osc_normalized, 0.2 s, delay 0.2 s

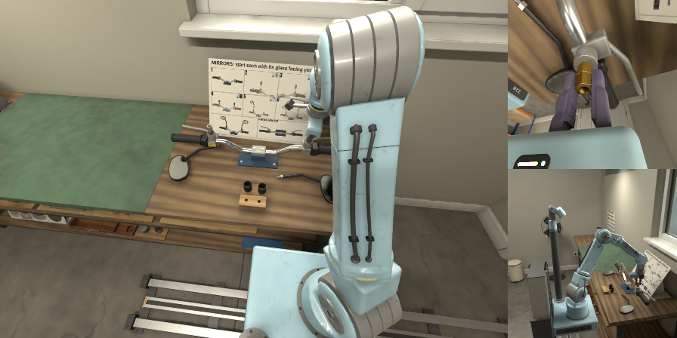R 535 58 155, 1 0 -100, 99 -16 1, 16. Base. Camera 12 193 647, 58 7 -81, 12 -99 0

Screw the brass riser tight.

[-0.017, -0.014, -0.001, -0.005, 0.009, -0.690, 1.00, 0.000, 0.000, 0.000]
